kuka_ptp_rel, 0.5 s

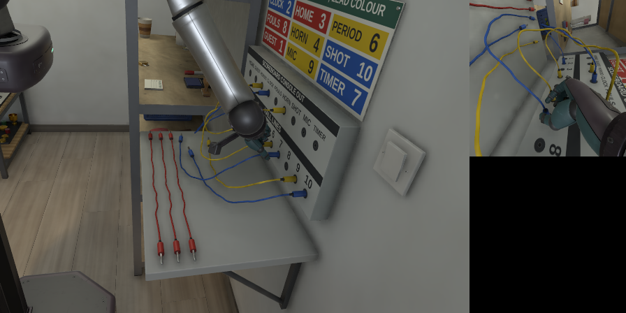R joints 17 74 -4 69 -99 -55 -7, 689 -61 152, 64 6 -77, -7 100 2, 12, tips 14 27 124, 15 66 125, 6 43 74, -10 41 64, -21 39 59. Torso joints 941. Base. Camera 349 -807 607, 28 81 -51, 96 -25 13

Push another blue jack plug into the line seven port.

PTP_REL {A1 0.02, A2 -0.07, A3 0.00, A4 0.15, A5 0.04, A6 0.00, A7 -0.11}
GRIP(3.7)
SET_thumb({thumb_x 0.8, thumb_y 5.6, thumb_z 0.0})
SET_index({index_x 1.0, index_y -6.4, index_z 1.1})
SET_ring({ring_x 0.1, ring_y -1.1, ring_z 1.9})
SET_base({forward -0.3, left -0.1, turn_left -0.03})
